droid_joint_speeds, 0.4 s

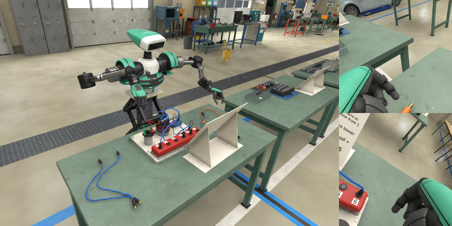R joints 86 85 -60 125 74 -81 48, 445 -322 321, 1 1 -100, 99 -14 1, 16, tips 15 25 124, 15 68 126, 6 44 74, -10 40 66, -21 39 59. L joints 61 85 -71 126 26 -75 131, 486 390 166, 49 -10 -87, -37 -92 -10, 16, tips 15 -25 124, 15 -68 125, 7 -44 74, -10 -40 66, -21 -39 59. Torso joints 286. Base. Camera 1427 -936 917, -67 57 -48, 63 78 4

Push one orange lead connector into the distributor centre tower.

[0.00, 0.00, 0.00, 0.00, 0.00, 0.00, 0.00, 0.84, 0.000, 0.000, 0.000, 0.000, 0.000, 0.000, 0.000, 0.000, 0.000, 0.000, 0.000, 0.000, 0.000, 0.000, 0.000, -0.23, -0.40, -0.17, -0.46, -0.37, -0.16, 1.02, 0.83, 0.000, 0.000, 0.000, 0.000, 0.000, 0.000, 0.000, 0.000, 0.000, 0.000, 0.000, 0.000, 0.000, 0.000, 0.000, -0.001, 0.000, 0.000, 0.000]
